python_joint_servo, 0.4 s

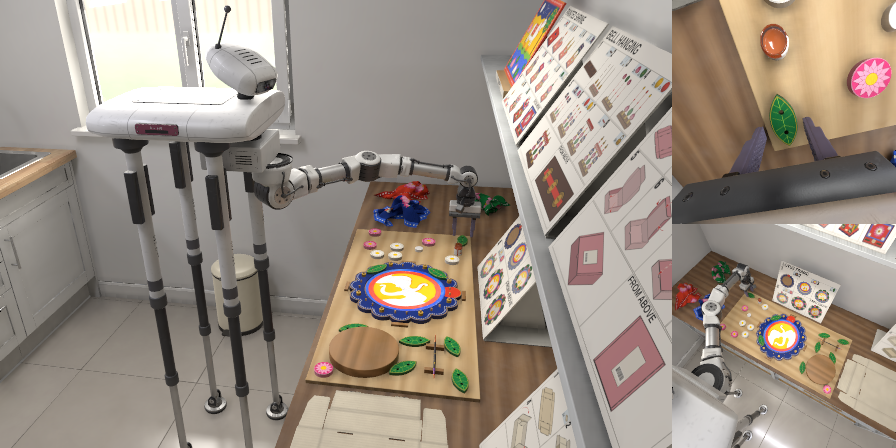R joints -47 93 107 43 -105 -81 97, 862 311 51, 0 0 -100, -100 2 0, 52. Torso joints 649. Base. Camera 785 -1657 1005, -18 88 -43, 98 19 -2
arm.servo_j([-0.819, 1.631, 1.865, 0.746, -1.828, -1.416, 1.694])
arm.gripper.move(0.052)
torso.move(0.649)
base.move(0.000, 0.000, 0.000)

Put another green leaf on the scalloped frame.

arm.servo_j([-0.818, 1.626, 1.866, 0.744, -1.826, -1.413, 1.694])
